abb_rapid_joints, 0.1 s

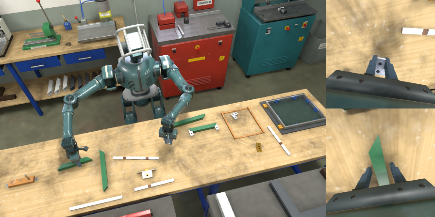R joints 94 56 -108 56 -80 79 -97, 537 -498 919, 1 0 -100, 99 10 1, 52. L joints 89 15 -84 60 86 -95 19, 582 96 980, 0 0 -100, -43 -90 0, 22. Torso joints 395. Base. Camera 1445 -69 2250, -67 11 -73, 22 97 -5
T_ROB_R: MoveAbsJ [94.5,55.9,-108.2,56.5,-79.6,78.9,-96.6], vmax, fine, tool0;
T_ROB_R: g_MoveTo 51.6;
T_ROB_L: MoveAbsJ [88.7,15.1,-83.6,59.7,85.8,-94.8,18.8], vmax, fine, tool0;
T_ROB_L: g_MoveTo 22.2;
Set_torso [395.0];
Set_base [0.0,0.0,0.0];

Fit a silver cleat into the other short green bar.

T_ROB_R: MoveAbsJ [94.1,55.8,-108.1,56.3,-79.5,78.5,-96.7], vmax, fine, tool0;
T_ROB_L: g_MoveTo 0.0;
Set_base [0.0,0.1,0.0];
